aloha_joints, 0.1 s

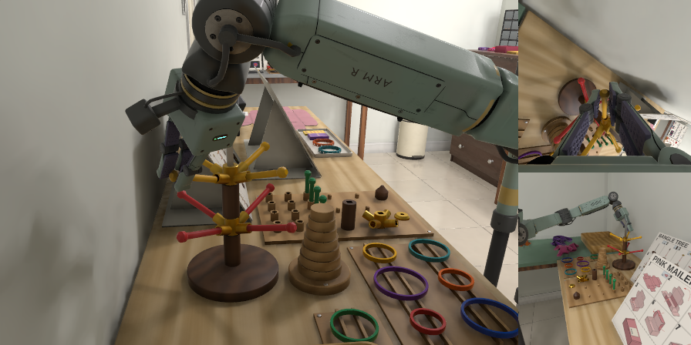R joints -15 93 68 52 71 87 -41, 874 -256 212, -2 -60 -80, 3 -80 60, 14. Torso joints 613. Base. Camera 1105 224 399, -57 -75 -34, -80 60 0
[-0.269, 1.626, 1.190, 0.914, 1.238, 1.514, -0.720, 0.12, 0.613, 0.000, 0.000, 0.000]

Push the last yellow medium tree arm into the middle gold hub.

[-0.293, 1.613, 1.192, 0.981, 1.238, 1.497, -0.756, 0.00, 0.613, 0.000, 0.000, 0.000]
